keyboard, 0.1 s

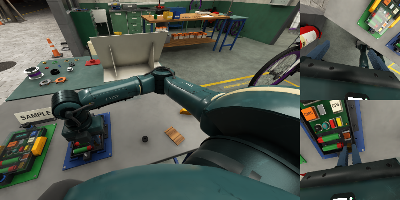R -213 418 200, 0 100 0, 96 0 28, 12. L -568 242 -16, 0 100 0, 80 0 60, 110. Base. Head -37 44. Camera 479, 0 69 72, 100 0 0

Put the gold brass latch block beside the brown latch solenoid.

R> a1 f3 x12
